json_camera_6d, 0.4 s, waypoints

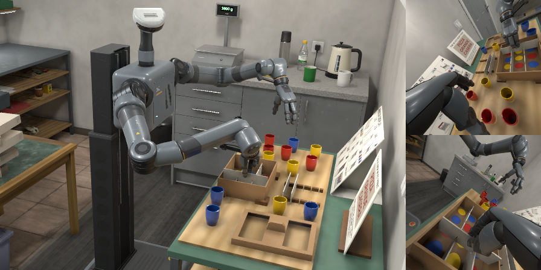R 162 142 1771, -5 87 48, 31 -45 84, 0, tips 17 39 123, 24 52 125, 6 53 124, -14 43 56. L 342 -80 2022, -6 92 38, -44 -36 82, 96, tips 17 13 122, 29 -106 123, 6 -107 125, -13 -40 67. Base. Camera 878, 5 -93 -37
{"right": {"position": [0.162, 0.142, 1.771], "rotation": [-0.948, -0.197, 0.250, 0.313, -0.445, 0.839], "gripper": 0.000, "thumb": [0.017, 0.039, 0.123], "index": [0.024, 0.052, 0.125], "middle": [0.006, 0.053, 0.124], "ring": [-0.014, 0.043, 0.056]}, "left": {"position": [0.342, -0.080, 2.022], "rotation": [-0.896, 0.121, -0.428, -0.441, -0.363, 0.821], "gripper": 0.096, "thumb": [0.017, 0.013, 0.122], "index": [0.029, -0.106, 0.123], "middle": [0.006, -0.107, 0.125], "ring": [-0.013, -0.040, 0.067]}, "base": [0.000, 0.000, 0.000]}

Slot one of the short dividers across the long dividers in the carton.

{"right": {"position": [0.160, 0.170, 1.782], "rotation": [-0.948, -0.187, 0.256, 0.314, -0.445, 0.838], "gripper": 0.000, "thumb": [0.022, 0.072, 0.105], "index": [0.022, 0.029, 0.113], "middle": [0.006, 0.038, 0.116], "ring": [-0.013, 0.042, 0.056]}, "left": {"position": [0.342, -0.080, 2.022], "rotation": [-0.898, 0.131, -0.421, -0.439, -0.360, 0.824], "gripper": 0.096, "thumb": [0.017, 0.013, 0.122], "index": [0.029, -0.106, 0.123], "middle": [0.006, -0.107, 0.125], "ring": [-0.013, -0.040, 0.067]}, "base": [0.000, 0.000, 0.000]}
